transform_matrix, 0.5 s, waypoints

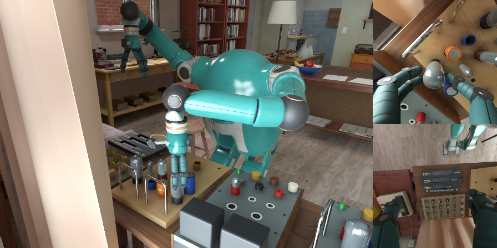R 363 -299 321, 0 0 -100, 0 100 0, 126, tips 0 -75 146, 12 74 147, -12 74 147. L 578 152 99, 3 3 -100, -65 -76 -4, 47, tips 0 32 145, 12 -32 147, -12 -32 146. Base. Camera 1058 603 520, -70 -61 -36, -66 75 1
right matrix: -1.000 0.000 0.003 0.363 0.000 1.000 0.000 -0.299 -0.003 0.000 -1.000 0.321; gripper: 0.126; thumb: 0.000 -0.075 0.146; index: 0.012 0.074 0.147; middle: -0.012 0.074 0.147
left matrix: 0.763 -0.646 0.027 0.578 -0.647 -0.762 0.033 0.152 -0.001 -0.042 -0.999 0.099; gripper: 0.047; thumb: 0.000 0.032 0.145; index: 0.012 -0.032 0.147; middle: -0.012 -0.032 0.146
base: 0.000 0.000 0.000

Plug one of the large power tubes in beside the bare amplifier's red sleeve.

left matrix: 0.762 -0.647 0.027 0.578 -0.647 -0.762 0.033 0.152 -0.001 -0.042 -0.999 0.099; gripper: 0.030; thumb: 0.000 0.024 0.145; index: 0.012 -0.022 0.147; middle: -0.012 -0.023 0.146
